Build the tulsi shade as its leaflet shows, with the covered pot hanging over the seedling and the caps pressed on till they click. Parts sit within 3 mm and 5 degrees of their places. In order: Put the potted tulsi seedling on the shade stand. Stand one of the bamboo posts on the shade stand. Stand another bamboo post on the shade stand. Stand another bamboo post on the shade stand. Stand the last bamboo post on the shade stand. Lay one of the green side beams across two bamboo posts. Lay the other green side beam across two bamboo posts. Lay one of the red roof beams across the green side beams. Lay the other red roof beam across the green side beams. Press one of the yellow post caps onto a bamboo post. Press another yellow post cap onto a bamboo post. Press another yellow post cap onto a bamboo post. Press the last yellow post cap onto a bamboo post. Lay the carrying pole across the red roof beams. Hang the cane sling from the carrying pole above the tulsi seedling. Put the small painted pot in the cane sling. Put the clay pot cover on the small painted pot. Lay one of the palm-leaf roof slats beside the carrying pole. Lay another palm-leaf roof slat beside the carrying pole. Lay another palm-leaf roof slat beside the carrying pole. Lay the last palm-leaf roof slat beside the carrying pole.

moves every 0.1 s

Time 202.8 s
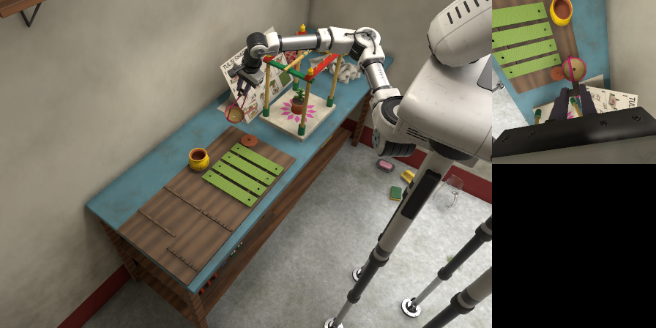C550 R498720528475595520424468557021e600671523

R546458509508501511500
R546459509508500511500e564491493
R546458509508500510500
R546458509508501510500
R546458509508501511500
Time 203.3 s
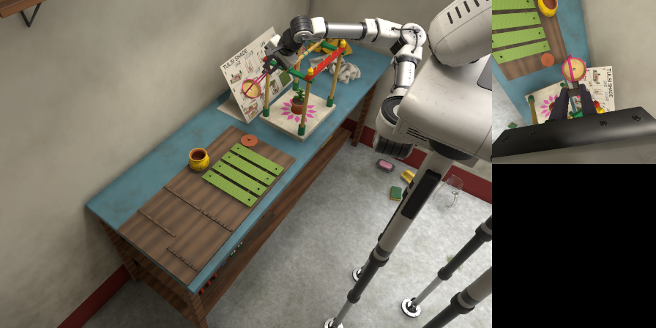C550 R522698533458584534434446552021e633665518

R546458510508500511500
R546458512508500510500
R546460516508501510500
R546465523507501509500
R546472531506501507500
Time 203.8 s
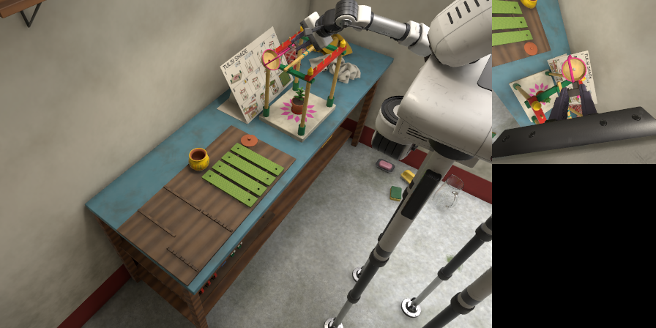C550 R547678541445570544445429544021e661670507

R544480540504501505500
R540487546502501503500
R537493551501500502500
R534498551
R529502546501501500500
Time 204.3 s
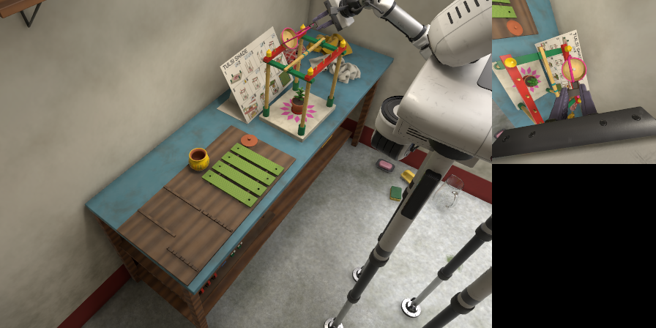C550 R567674566442567546448426542021e670681502

R523505537
R514509523
R507512511
R502510504
R500505501
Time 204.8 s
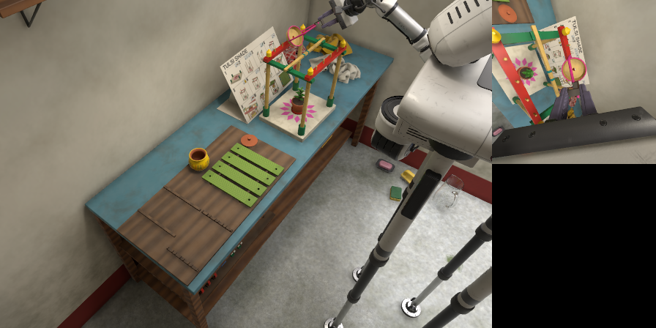C550 R572679575442567547448426542021e670685502

R500502500
hold
hold
hold
R501510499
R503522497499500500500
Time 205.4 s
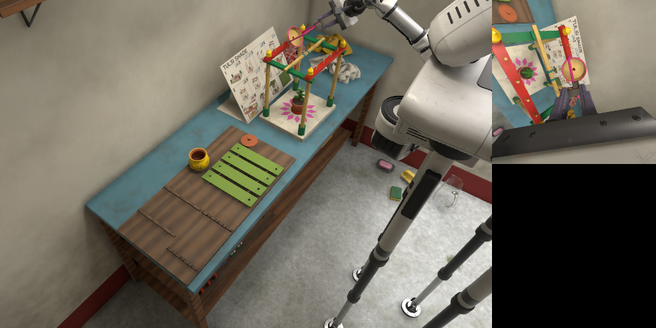C550 R572680575443567547448426542021e671686502

R505529496498500499500
R506527496497500498500
R502516499496500495500
R497505502494500492500
R494498504493500491500
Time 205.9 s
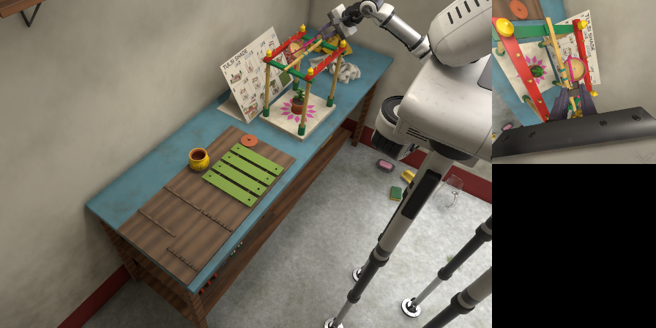C550 R573691574447574542443433547021e671688502

R494497505493501492500
R493499505494501492500
R492500506494500491500
R491500507493500491500
R491501508493500492500
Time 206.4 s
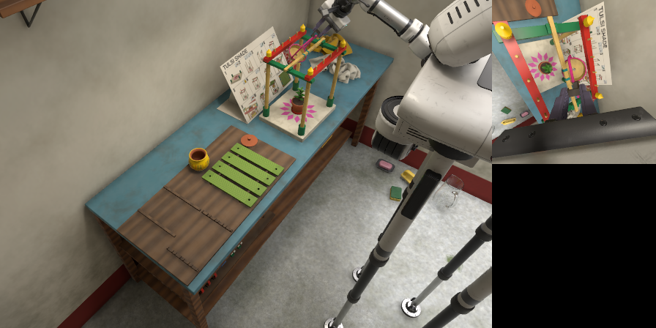C550 R569690577460586532434449555021e660677509

R491503508493500492500
R491505508494500492500
R489508509494500491500
R488510509494500491500
R488511509493500491500
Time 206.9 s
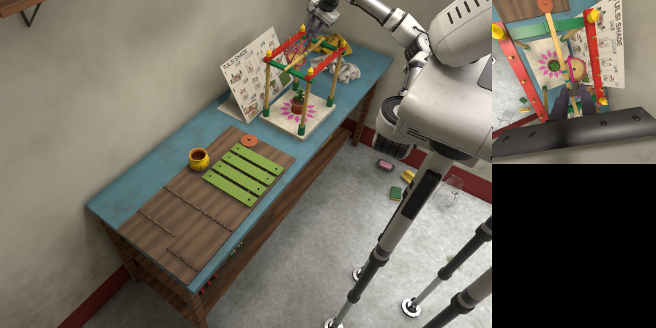C550 R565692581473594522428465559021e645671516

R490512509493500492500
R491515508494500492500
R492519507494500492500
R493522506493500491500
R494524505493500491500
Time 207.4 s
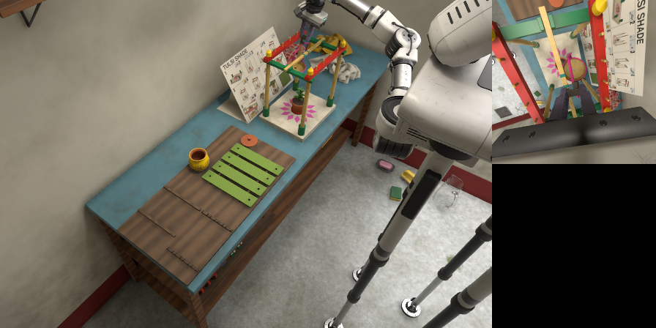C550 R559702585489599509423486563021e630670521

R496524503494500493500
R498523501496500494500
R501520500497500495500
R502516499497500497500
R502509499498500498500
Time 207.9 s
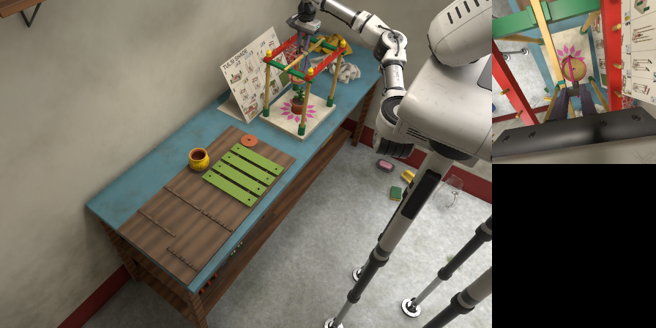C550 R558712585500600501423499563021e623674523

R501504499
R500501499
hold
hold
hold
R501500499
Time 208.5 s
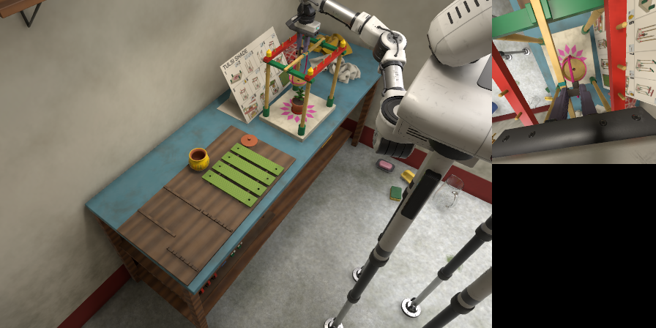C550 R559714585501600500423501563021e622674523

R503500498
R504500497500500501500
R504500496
R504500497
R504500497
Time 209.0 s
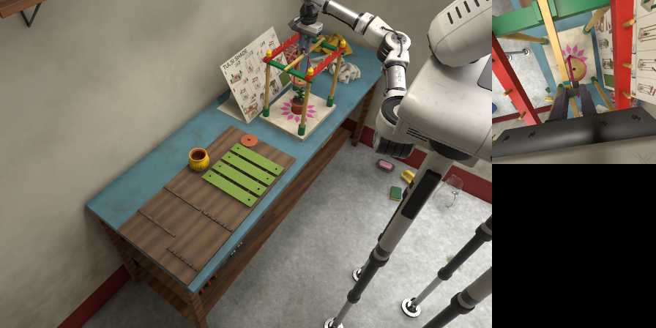C550 R561714584500600500423500563021e626674523

R503500497
R504500496
R504500497
R503501498
R501503499
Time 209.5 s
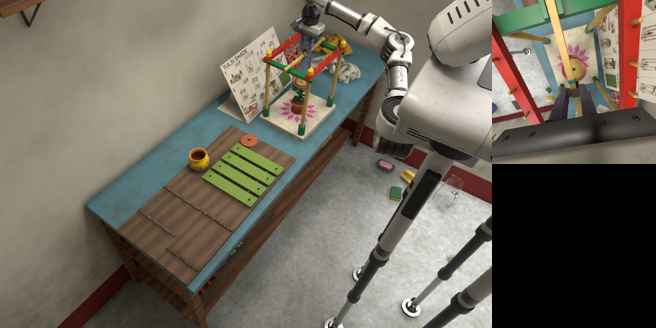C550 R562715582500600500423500563021e628674522

R500505500
R500505500
R500505500
R500504500
hold
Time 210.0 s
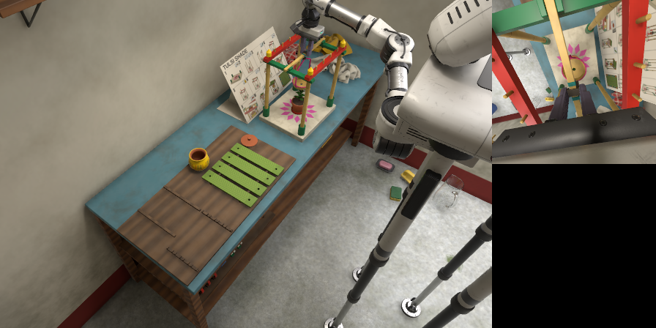C550 R562717582500600500423500563021e629675522

R500500500
hold
hold
hold
hold
hold
R499500500500500500517
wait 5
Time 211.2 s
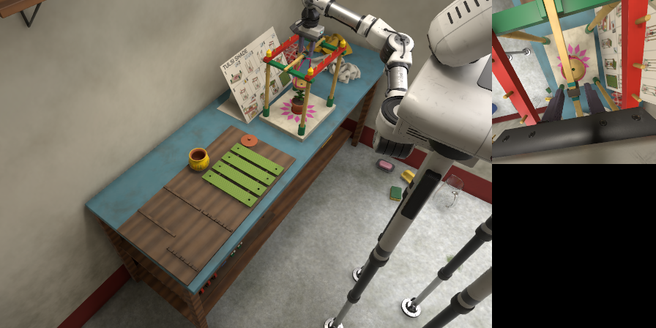C550 R562717582500600500423500563038e629675522

R500499500
R500490500
R500479500
R500470500
R501468500
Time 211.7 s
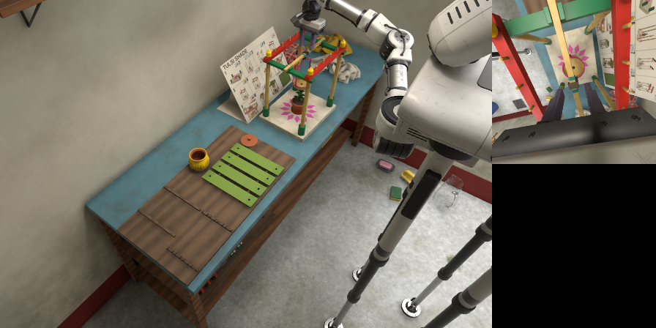C550 R562707582500600500423500563038e627672522

R501473500
R500481500
R500489500
hold
hold
hold
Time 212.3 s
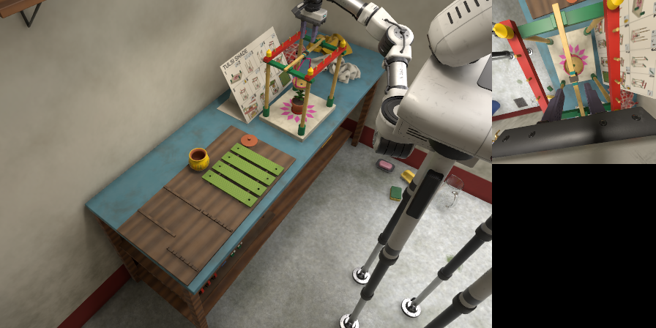C550 R562700582500600500423500563038e625667521

B498498500
B491491500
B481482500
B472473500
B467468499
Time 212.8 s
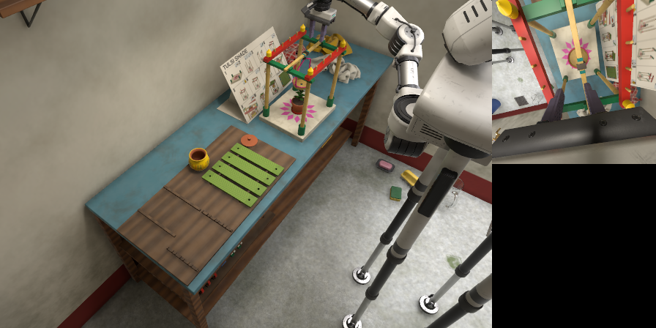C550 R574700584500600500423500563038e634667522

B467468499
B472472500
B481481500
B491491500
R497501500
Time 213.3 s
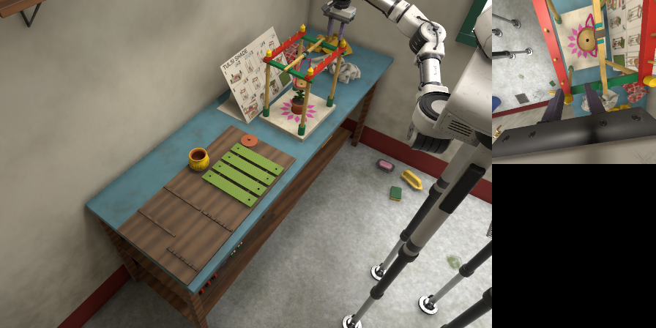C550 R590700586499600500423500564038e652667525

hold
hold
hold
hold
hold
hold
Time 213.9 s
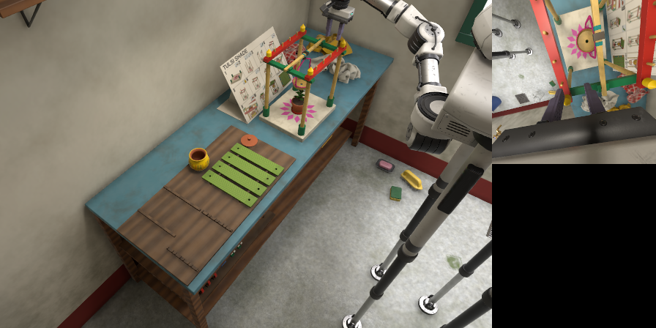C550 R589700586500600500423500564038e651667525

R487498491499504505540
R472497482499508510540
R457495473499511515540
R448494467498514519540
R444494464497515521540
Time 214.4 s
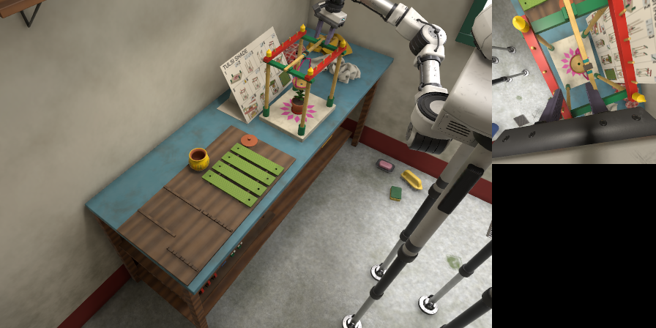C550 R573699576480598500435487575051e654670525

R445497463497515521540
R446503462497514519531
R447510462497514518500
R450515462498512517500
R453518463498511516500
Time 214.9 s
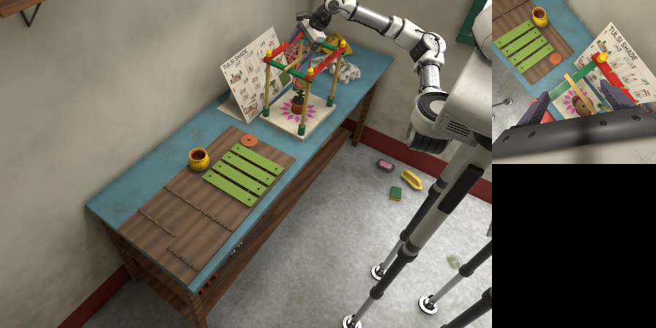C550 R545701557450586505462473589096e657678526

R459518467498509514500
R466515472499508512500
R475511479499506509500
R482508485499504506500
R490505493
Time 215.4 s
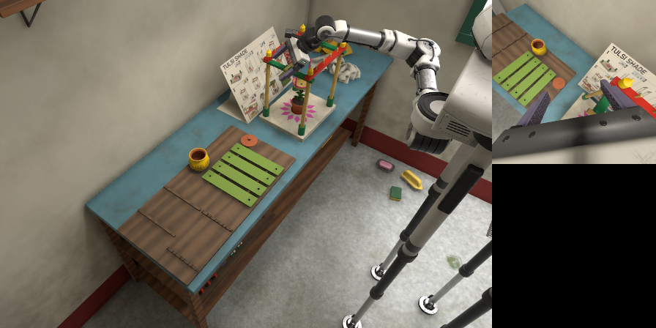C550 R529708543436576511480470593096e655684528

R496502498
R500500500
hold
hold
R498501499500499501500
R493502495499498503500
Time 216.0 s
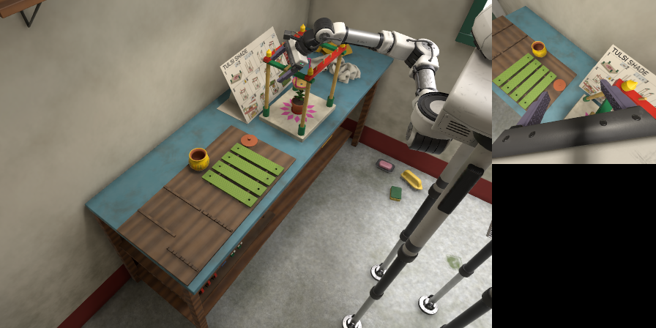C550 R528709543435575511480469593096e655685528

R485503489497497504500e492504502
R476503483495495506500e488502503
R468504477493493508500e484503503
R462504472491492511500e480508504
R456504468489492513500e475512504
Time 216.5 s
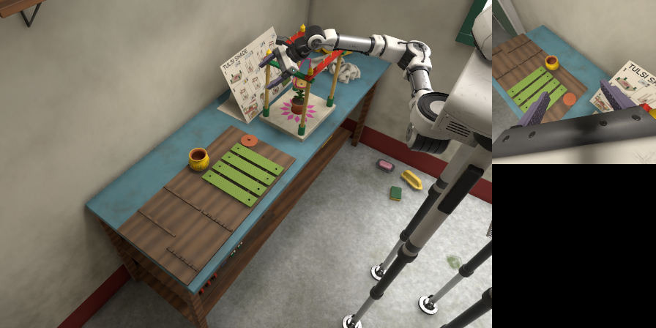C550 R514711533426567497474476594096e648687529

R452503464488492515500e472511504
R450503461487493516500e469513502
R448501460486494517500e466512501
R447502462485496518500e463515500
R446502463484499518500e461515497
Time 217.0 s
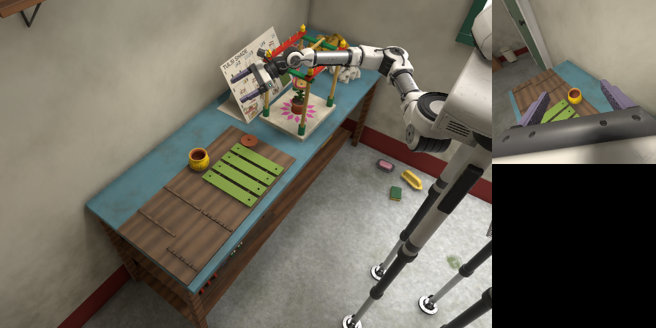C550 R488712513412540474468491594096e630693530

R448508467484503517500e458519495
R449510471484506516500e458518492
R453516476485509515500e458519490
R456522481487513513500e456515487
R461531486488516510500e459515485
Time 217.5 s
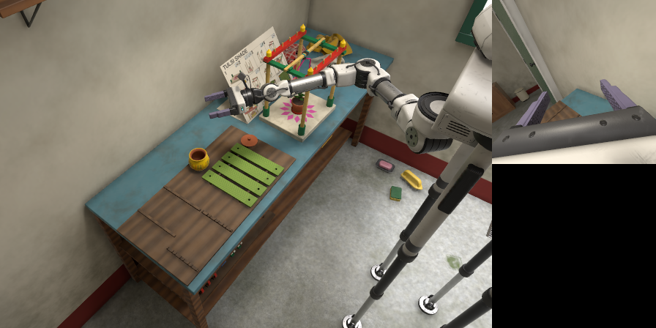C550 R462719498403507478479509597096e608703525

R466537491490518506500e459516482
R473543493493520504500
R480547494496521502500
R487551495498521499500e465515477
R494552497500521497500e466512476
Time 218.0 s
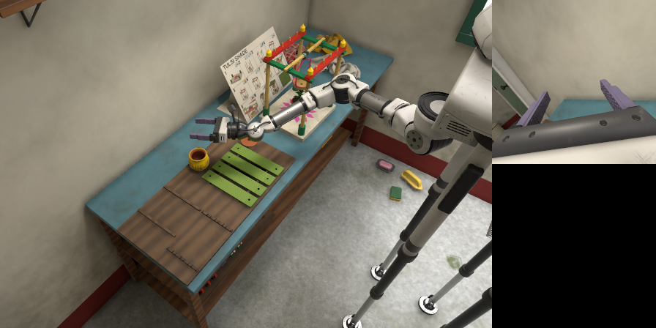C550 R449741493401500512512519597096e589712515

R501550498502521496500e470512476
R507547497504520495500e475512477
R511543497505518494500e478512478
R513538497506516494500e480510479
R514531498506515494500e483509481
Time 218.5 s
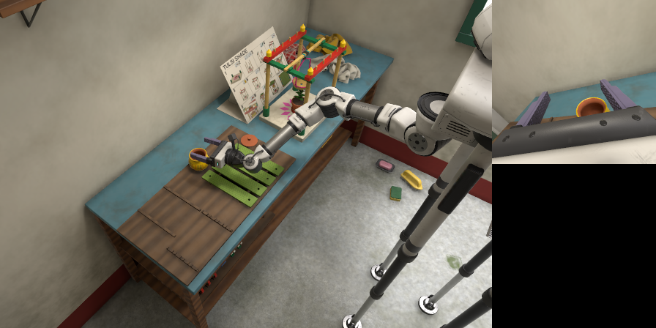C550 R452764492410505544544510589096e576718503

R514526498505513495500e486508483
R512520498505510496500e489506486
R510514498504507497500e491503489
R507509499503505497500e495503493
R504505499
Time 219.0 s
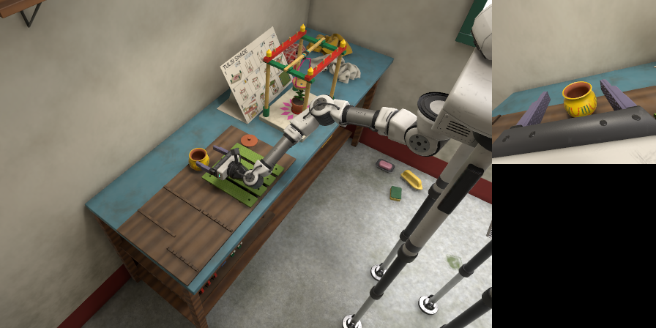C550 R458773491419506558558500581096e571721497

hold
hold
hold
R496507503500501500500
R491514506
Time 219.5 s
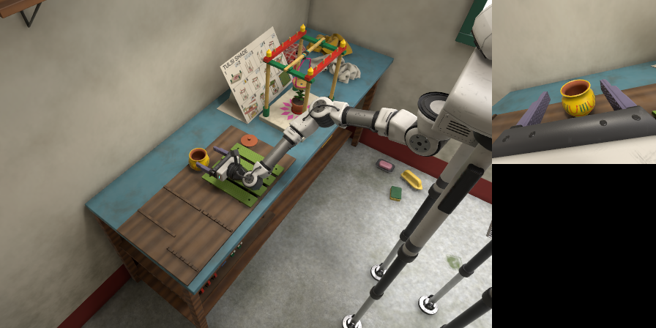C550 R457776492420506559559499580096e571722496

R487515509
R485511511
R486509511
R488507509
R493504505
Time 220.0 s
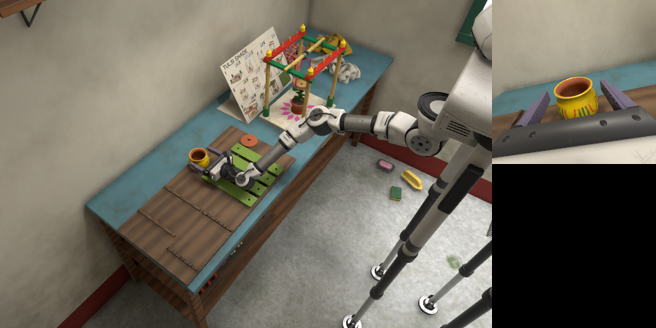C550 R450781497420506559560499580096e568726490

R497502501
hold
R500500500499500500467
hold
R500500501500500500500
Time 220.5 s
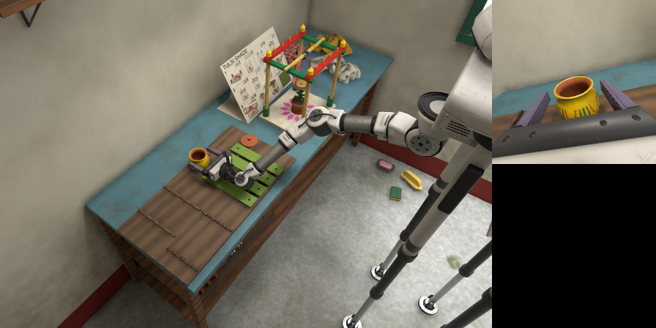C550 R450781497420507559559500580096e568727489

hold
R500500500
hold
hold
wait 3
R501488500
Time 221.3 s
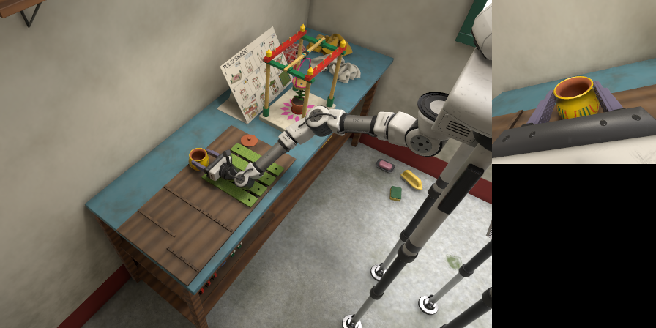C550 R450781497420506559559499580071e567727489

R503475501
R515469503500498500500e511476527
R530472505500496500500e522473537
R546478508500494500500e535474545
R557482510500493501500e544476546
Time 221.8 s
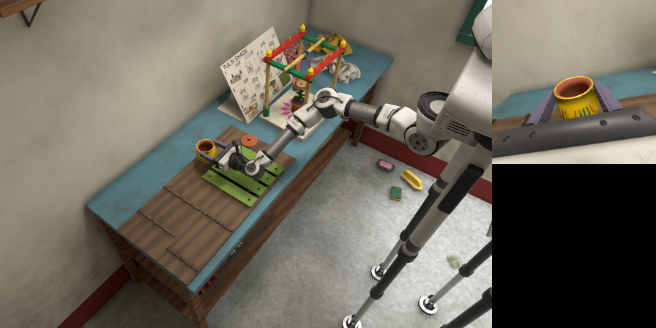C550 R462769499417507555555499583071e577715505

R563484511500492501500
R563484510500492500500
R563485510501492500500
R563485510501491501500
R563485510500491501500e567479525
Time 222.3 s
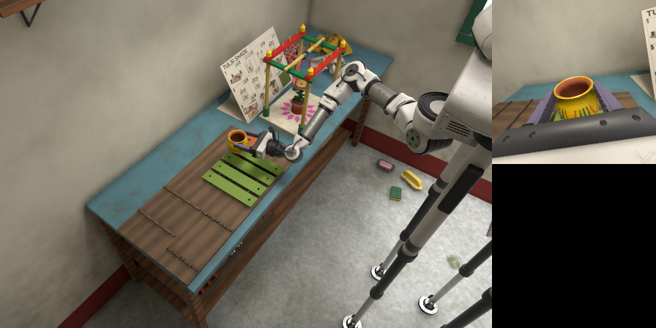C550 R494761504410507542542499591071e604702524

R563484509500491500500e571481519
R563484509500492501500e579488513
R563484509500492501500e581483506
R563484509500491501500e587486497
R563484509501491501500e588485488
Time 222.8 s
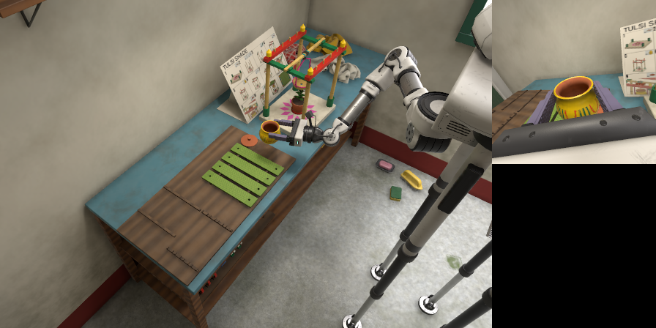C550 R527753510404508528528499596071e645692530

R563485510501491501500e592489477
R563485510500491501500e586484468
R562485513500494500500e583484459
R561486517501497500500e571482455
R560486526501502500500e560483452
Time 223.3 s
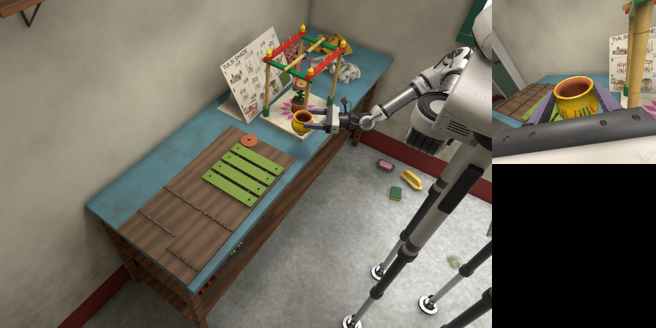C550 R560746516402508517517499599071e688684513

R557487533500506500500e552487451
R549487544500512500500e540494457
R539486554500516500500e524495470
R523486562500519500500e509499488
R508486567500521501500e497504505
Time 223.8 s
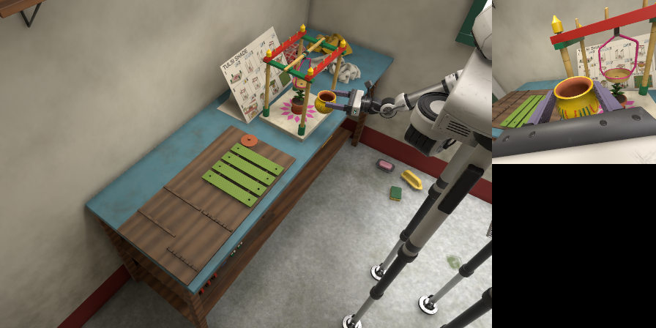C550 R583739541408508538538499592071e706679495

R498487565500521501490e484501519
R493489560500518500500
R488493548500513499500
R484495536500509500500
R483498524
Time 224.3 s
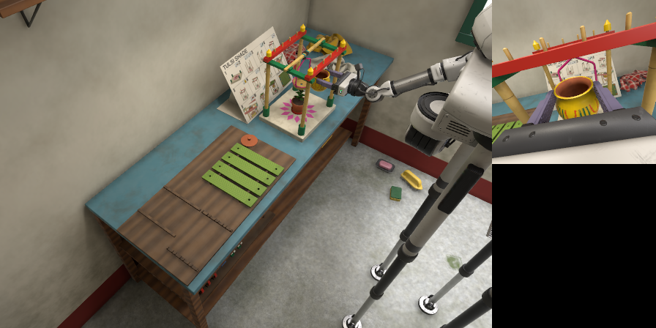C550 R579733569422507562562499579071e695678506

R485499516500502500500
R490500509
R495500504
hold
hold
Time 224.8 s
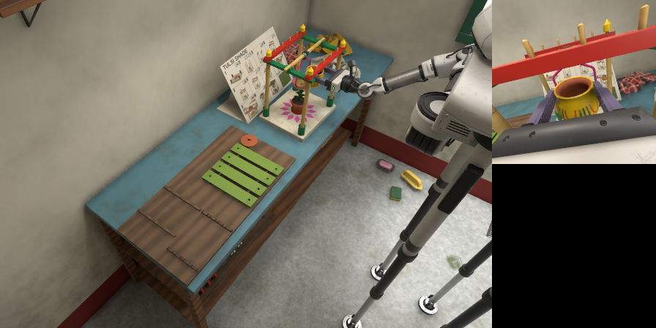C550 R574733573423507563563499578071e691678510

hold
R493499505
R487500511
R483500514500500499500
R483501514
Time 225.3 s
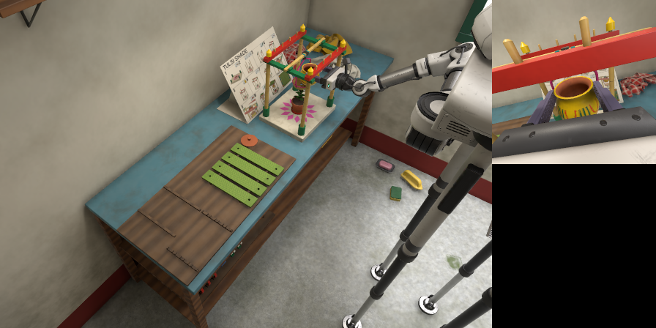C550 R568733578423508563563498578071e687679513

R483500514e481499512
R485502513
R490506509
R496510504
R499511501
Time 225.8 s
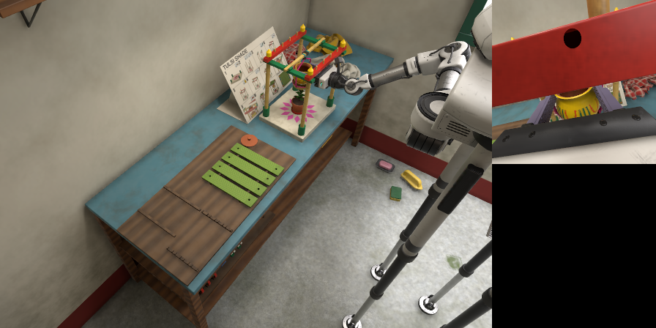C550 R563736582423508563563498578071e680681518

R500510499
R500508500
R500506500
R500503500500500499500
hold
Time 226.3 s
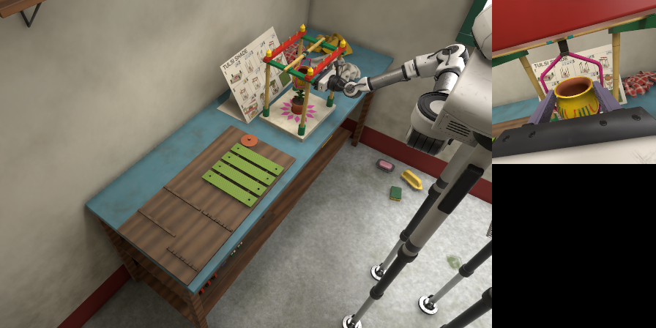C550 R563739582423508563563498578070e679684519

hold
hold
hold
R500501500500500500515
hold
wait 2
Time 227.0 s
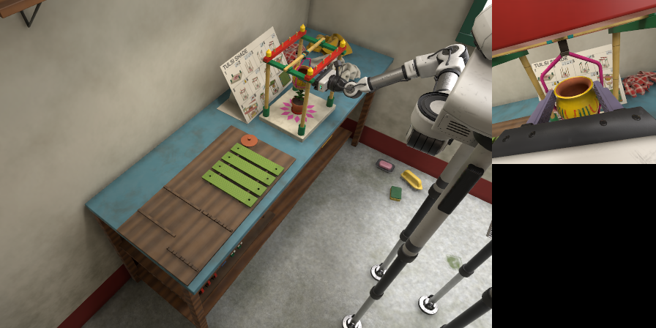C550 R563739582423508563563498578079e679684519

hold
hold
R506499495
R516499487
R526498479
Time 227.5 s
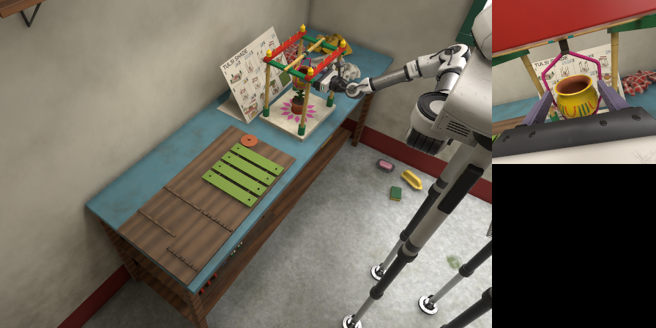C550 R566739580423509563563498578085e682683517

R532498474
R534499471e530493476
R533500470e529491475
R525506465500498500460
R511518456499497499460
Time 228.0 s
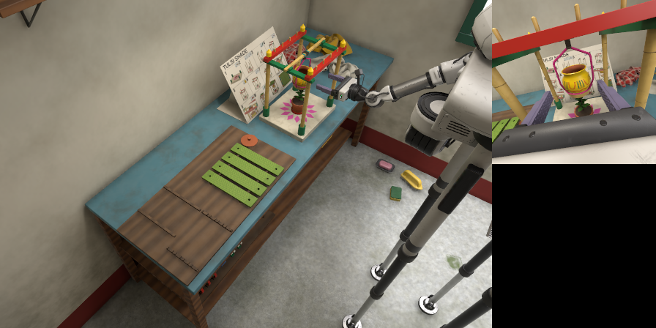C550 R581739566423509563563498578085e697680505

R498528449498496498460
R490532447498496498500
R482532448498496498464
R474529450498496497500
R464525454497497496500
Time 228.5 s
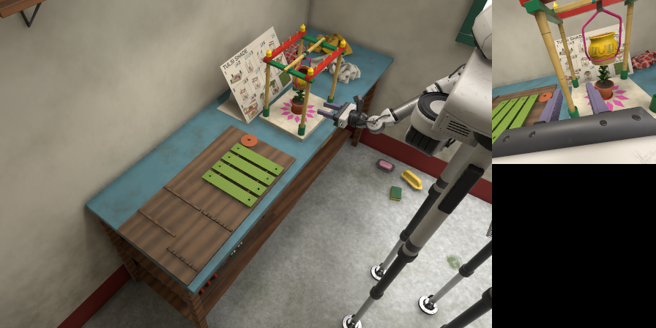C550 R577756537419514557557498582045e696692508

R456521459497498497500
R449518465497498497500
R445517473498499497500
R442517483498500497500
R441519494498500497500
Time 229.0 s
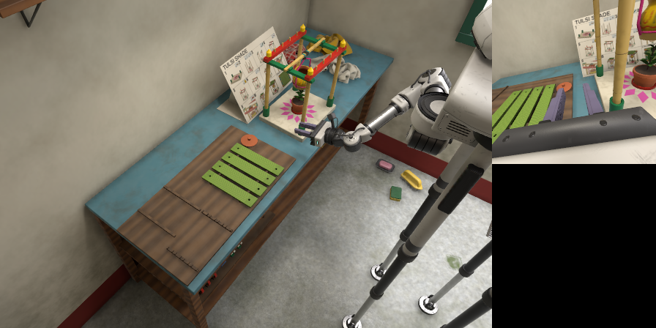C550 R553765521418520554555498583034e670711522

R441519505498501498500
R441519514499502498500
R442518519499502499500
R443518522499502499500
R448518521498502499500e451511499
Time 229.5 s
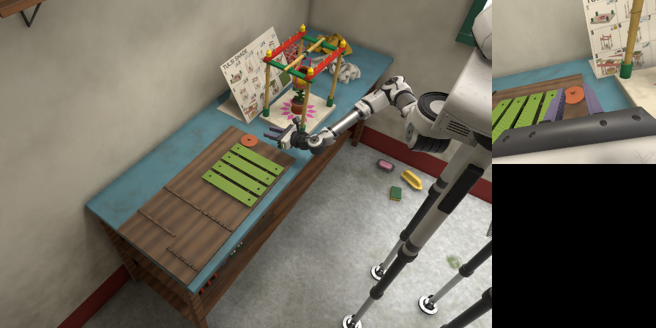C550 R521774525420524556557499582034e641722526

R455518518e457508497
R468517514499501499500e469508496
R484516508
R495513505
R499508502
